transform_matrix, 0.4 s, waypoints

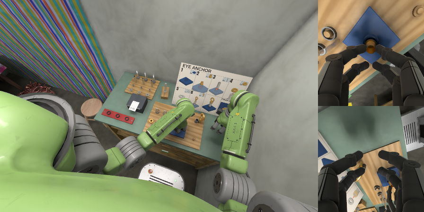R 450 -207 183, 0 0 -100, -94 35 0, 27, tips 18 -22 147, 18 22 147, -18 22 147, -18 -21 147. L 413 5 82, 0 2 -100, -75 -66 -2, 14, tips 18 14 147, 18 -15 147, -18 -11 145, -18 11 145. Base. Camera 96 21 845, 48 16 -86, 32 -95 0
right matrix: -0.345 -0.939 0.000 0.450 -0.939 0.345 0.004 -0.207 -0.004 0.002 -1.000 0.183; gripper: 0.027; thumb: 0.018 -0.022 0.147; index: 0.018 0.022 0.147; middle: -0.018 0.022 0.147; ring: -0.018 -0.021 0.147
left matrix: 0.657 -0.754 0.003 0.413 -0.754 -0.657 0.021 0.005 -0.013 -0.016 -1.000 0.082; gripper: 0.014; thumb: 0.018 0.014 0.147; index: 0.018 -0.015 0.147; middle: -0.018 -0.011 0.145; ring: -0.018 0.011 0.145
base: 0.000 0.000 0.000

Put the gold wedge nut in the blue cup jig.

right matrix: -0.345 -0.939 -0.001 0.450 -0.939 0.345 0.004 -0.207 -0.004 0.002 -1.000 0.183
left matrix: 0.657 -0.754 0.003 0.412 -0.753 -0.657 0.022 0.005 -0.015 -0.016 -1.000 0.064; gripper: 0.000; thumb: 0.018 0.012 0.146; index: 0.018 -0.013 0.146; middle: -0.018 -0.014 0.145; ring: -0.018 0.014 0.145
